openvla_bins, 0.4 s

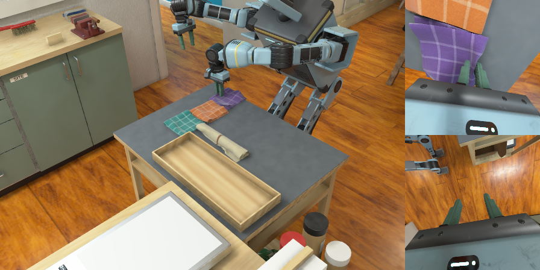R -74 -456 2017, 18 85 50, -76 44 -48, 51. L 84 -202 1911, 12 82 57, -66 -36 66, 14. Base. Camera 1890, -6 -79 -62

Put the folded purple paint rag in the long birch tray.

128 128 128 128 128 128 118 128 128 128 128 128 128 24 128 128 128
